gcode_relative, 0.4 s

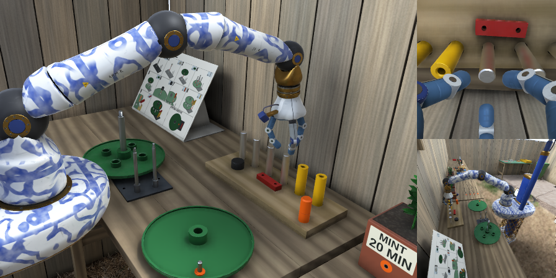R 703 -113 147, 11 -3 -99, 47 88 3, 40, tips 0 -28 147, 24 14 147, -24 14 146. Base. Camera -22 -800 613, 50 75 -42, 84 -55 2

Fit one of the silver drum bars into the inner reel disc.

G91 G1 X-0.9 Y-0.1 Z-29.7 A0.0 B-0.7 C0.0 S36.8
M100 (thumb) 0.0 3.1 0.3
M100 (index) -2.3 -1.2 -0.1
M100 (middle) 2.3 -1.1 -0.1
